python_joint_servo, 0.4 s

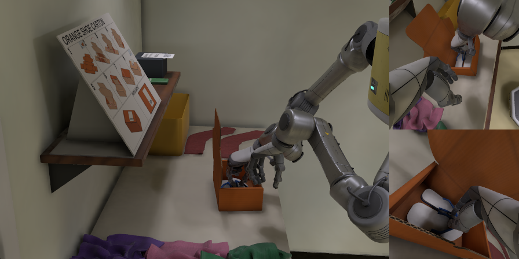R joints 26 34 -70 110 -9 -91 77, 527 -150 47, 7 -24 -97, 99 -7 9, 6, tips 16 35 135, 17 67 136, 7 47 80, -11 44 71. L joints 28 38 -56 134 29 -82 33, 452 61 158, -6 6 -100, -68 73 9, 40, tips 14 -23 134, 25 -79 135, 7 -78 135, -11 -79 132. Torso joints 849. Base. Camera 673 1338 803, 0 -94 -35, -100 -1 1
right.servo_j([0.457, 0.586, -1.224, 1.923, -0.150, -1.582, 1.348])
right.gripper.move(0.006)
right.move_thumb(0.016, 0.035, 0.135)
right.move_index(0.017, 0.067, 0.136)
right.move_middle(0.007, 0.047, 0.080)
right.move_ring(-0.011, 0.044, 0.071)
left.servo_j([0.489, 0.656, -0.985, 2.344, 0.505, -1.424, 0.573])
left.gripper.move(0.040)
left.move_thumb(0.014, -0.023, 0.134)
left.move_index(0.025, -0.079, 0.135)
left.move_middle(0.007, -0.078, 0.135)
left.move_ring(-0.011, -0.079, 0.132)
torso.move(0.849)
base.move(0.000, 0.000, 0.000)

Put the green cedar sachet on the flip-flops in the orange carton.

right.servo_j([0.456, 0.611, -1.189, 2.040, -0.134, -1.650, 1.313])
left.servo_j([0.489, 0.656, -0.986, 2.344, 0.504, -1.425, 0.573])
left.move_thumb(0.014, -0.023, 0.135)
left.move_middle(0.007, -0.079, 0.135)
left.move_ring(-0.012, -0.079, 0.132)
